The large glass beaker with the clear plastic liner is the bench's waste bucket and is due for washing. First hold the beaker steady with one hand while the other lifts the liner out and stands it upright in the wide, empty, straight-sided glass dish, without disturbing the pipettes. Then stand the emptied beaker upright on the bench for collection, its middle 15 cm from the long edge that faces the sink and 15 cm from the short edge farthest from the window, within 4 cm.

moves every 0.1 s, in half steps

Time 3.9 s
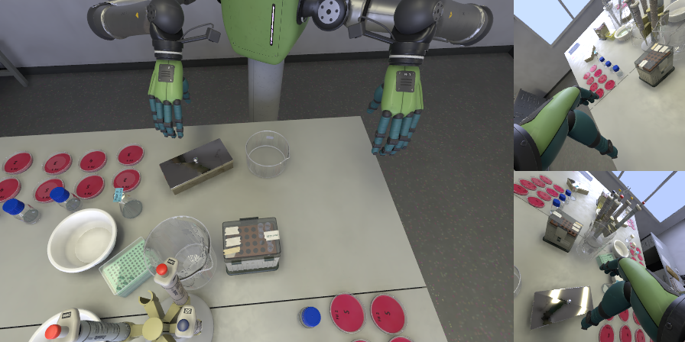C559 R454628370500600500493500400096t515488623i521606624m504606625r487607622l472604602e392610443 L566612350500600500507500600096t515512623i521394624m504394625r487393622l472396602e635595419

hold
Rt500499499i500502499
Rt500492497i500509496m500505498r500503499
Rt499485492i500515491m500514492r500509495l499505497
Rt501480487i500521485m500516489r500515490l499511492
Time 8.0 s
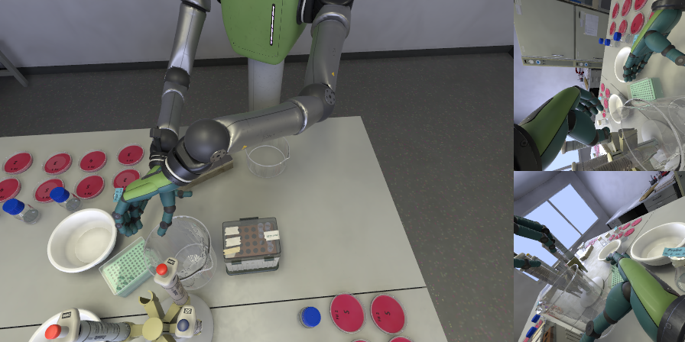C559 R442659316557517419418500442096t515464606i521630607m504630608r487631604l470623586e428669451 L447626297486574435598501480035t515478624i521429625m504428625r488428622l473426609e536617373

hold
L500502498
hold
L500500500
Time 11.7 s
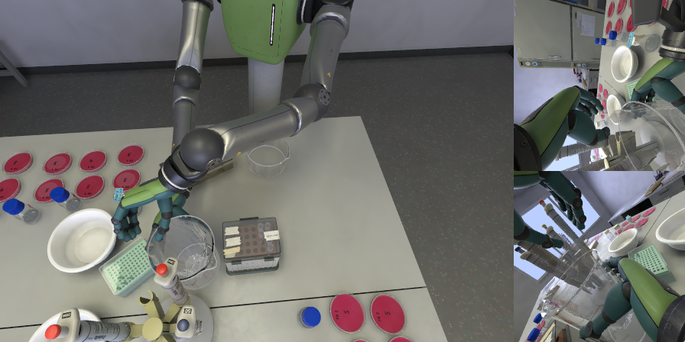C559 R457662296557517419418500442096t515477617i522613620m504613621r488612619l472604602e442654433 L446632296486574434598500480035t515478624i521429625m504428625r488428622l473426609e535620374

L501550496t500495500i500504500m500505500r500505500l500505500
L501544494t500495500r500505500
L499528496t500495500i500504500m500505500r500505500l500505500
L498514498t500496500i500504500m500505500r500505500l500505500
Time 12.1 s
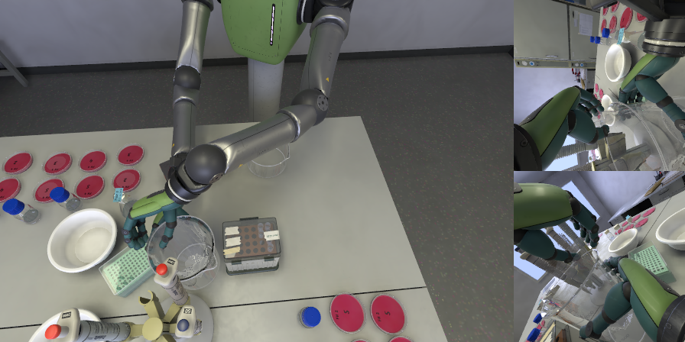C559 R457662296557517419418499442096t515477617i522613620m504613621r488612619l472605602e442654433 L446641295486574434598500480025t515473624i521432625m504433625r488433622l473431609e535624375

Lt500496500i500504500m500505500r500505500l500505500
L500500500t500496500i500504500m500505500r500505500l500505500
Lt500496500i500504500m500505500r500505500l500505500
Lt500496500i500504500m500505500r500505500l500505500
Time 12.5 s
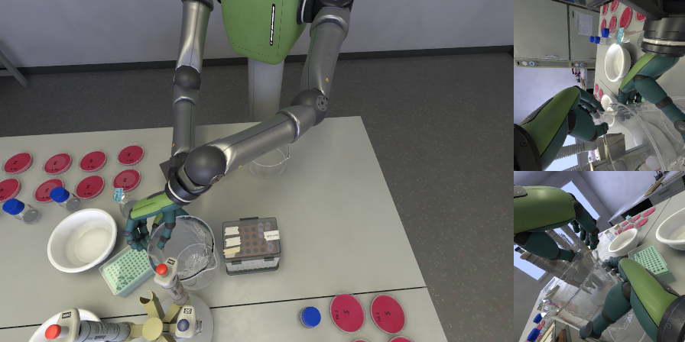C559 R457662296557517419418499442096t515477617i522613620m504613621r488612619l472605602e442654433 L446642295486574434598500480015t515468624i521437625m504439625r488439622l472437609e534624375

Lt500496500i500504500m500505500r500505500l500505500
Lt500496500i500505500m500505500r500505500l500505500
Lt500495500i500505500m500505500r500505500l500505500
Lt500495500i500506500m500505500r500505500l500505500
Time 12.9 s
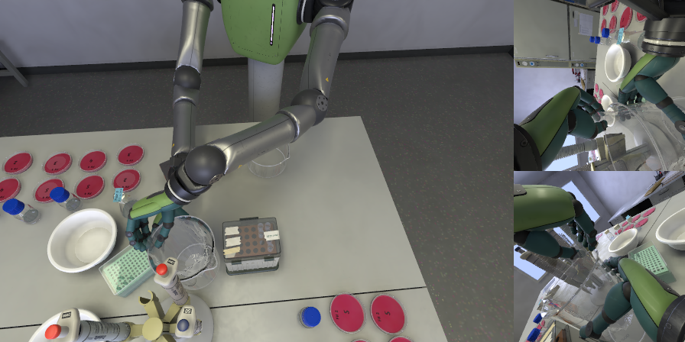C559 R457662296557517419418499442096t515477617i522613620m504613621r488612619l472605602e442654433 L446641295486574434598500480004t515463624i521442626m504446625r488446622l472444609e534624375

Lt500495500i500506500m500504500
Lt500495500i500507500
Lt500496498i500504498r500504500l500504500
Lt501492497i500504498m500503498
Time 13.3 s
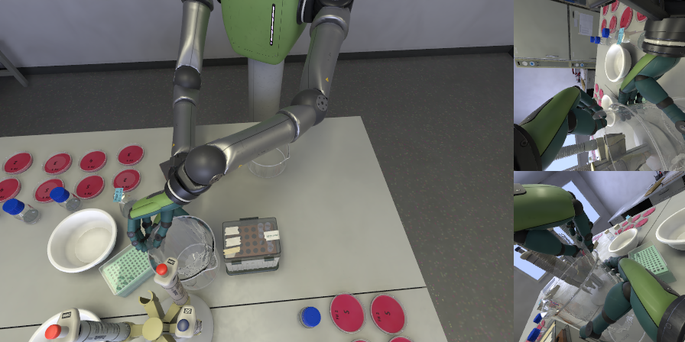C559 R457662296557517419418500442096t515477617i522613620m504613622r488612619l472605602e443654433 L446641295486574434598500480000t515460625i521448626m504447626r487450622l472448609e534624375

Lt501494497
Lt501493498i500503499m500505498r500502500
L498488502
Rt499500500i499496502r500501500 L495470505498500498500m501505498
